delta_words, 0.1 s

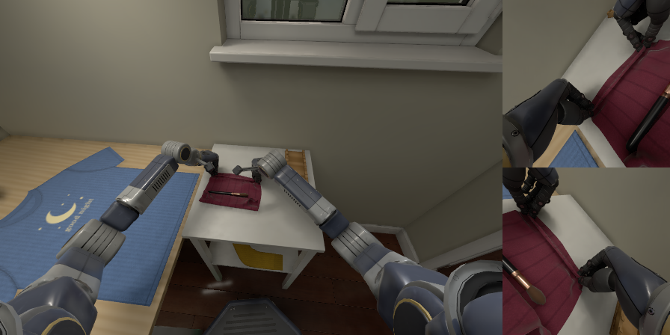R 26 606 479, 0 100 0, -18 0 98, 0, tips 18 41 125, 27 51 126, 5 46 125, -10 42 56, -22 42 51. L -162 606 512, 0 100 0, -50 0 -86, 0, tips 16 -42 125, 24 -52 126, 5 -49 126, -13 -47 122, -28 -49 109. Base. Camera 1423, 0 75 67, 100 0 0

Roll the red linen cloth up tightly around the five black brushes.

R left 2 up 15 near 16 tipaway 0t500524490i493486494m500491495r500502499l501499501 L left 4 up 14 near 16 tipaway 0t502476489i496516494m500507496r500499500l500499500
